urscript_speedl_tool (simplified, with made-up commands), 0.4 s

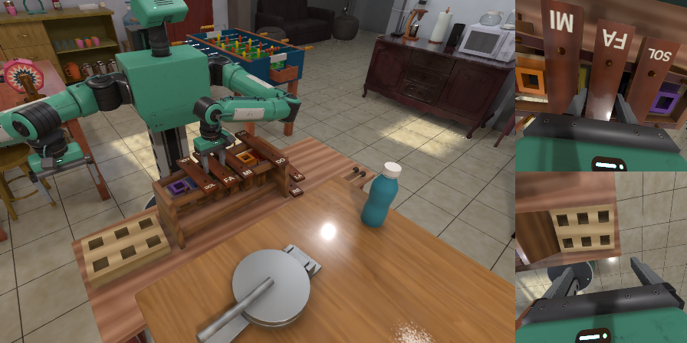R -500 521 574, 1 100 0, -78 1 -62, 110. L -140 586 772, 0 100 0, -79 0 -62, 54. Base. Camera 800, 1 62 79, 100 -2 0

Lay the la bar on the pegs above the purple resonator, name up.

right: speedl(in_tool([0.000, 0.000, 0.000, 0.00, 0.00, 0.00]), a=5)
right: rq_move(0)
left: speedl(in_tool([0.000, -0.015, -0.066, 0.00, 0.00, 0.00]), a=5)
left: rq_move(129)
set_base([0.000, 0.000, 0.000])
